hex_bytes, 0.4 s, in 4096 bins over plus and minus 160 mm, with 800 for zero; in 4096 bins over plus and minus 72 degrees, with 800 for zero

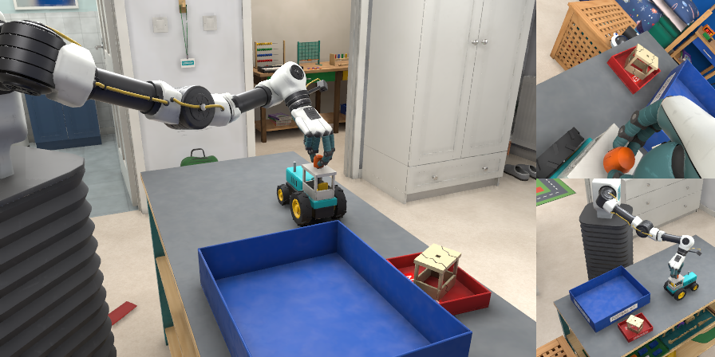R 124 384 1107, 0 100 0, 58 -1 -81, 19, tips 15 29 124, 24 63 125, 6 63 125, -10 42 56, -22 42 51. Base. Camera 561, -1 37 93, 100 2 0

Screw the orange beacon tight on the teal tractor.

7FF8007D38017FD7A4CB27E86E784F81D89882B800891836800800800800800800800800800
